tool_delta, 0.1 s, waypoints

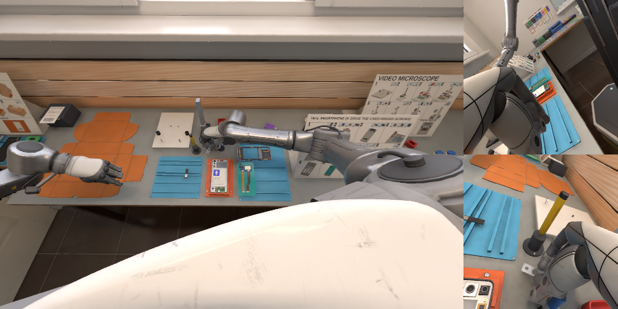R -109 724 451, -10 98 -16, -93 -3 38, 1, tips 18 39 122, 19 63 124, 7 47 72, -11 45 65. L -406 583 217, 31 95 0, -95 31 1, 0, tips 23 -48 87, 19 -51 134, 6 -47 80, -11 -44 71. Base. Head -18 60. Camera 744, 0 87 50, 100 0 0

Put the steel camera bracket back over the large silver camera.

R504498493500500500499t501503499i501497498m500500500r500500500 L500500500499500500500t500500500i500499500m500500500r500500500 B500500500 E501500
